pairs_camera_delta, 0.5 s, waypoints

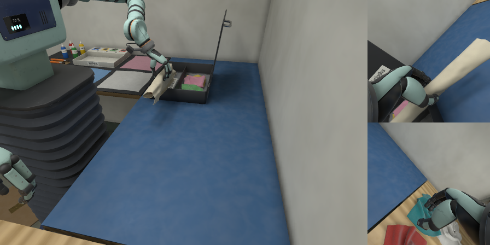R -267 108 339, 0 81 58, 99 9 -13, 29, tips 12 19 105, 18 60 105, 3 60 105. L -99 -190 903, -4 83 55, -99 -12 12, 22, tips 12 -23 104, 18 -57 106, 4 -58 105. Base. Camera 527, 0 -81 -58

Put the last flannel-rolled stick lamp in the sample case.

R: position x=+0 y=+0 z=+0 grip=+1 thumb thumb_x=+0 thumb_y=+0 thumb_z=+0 index index_x=+0 index_y=+0 index_z=+0 middle middle_x=+0 middle_y=+0 middle_z=+0 | L: position x=+14 y=-58 z=+81 rotation rx=+0.1 ry=-0.1 rz=-0.1 grip=-15 thumb thumb_x=+2 thumb_y=-16 thumb_z=-5 index index_x=-1 index_y=+11 index_z=-3 middle middle_x=+0 middle_y=+5 middle_z=-2
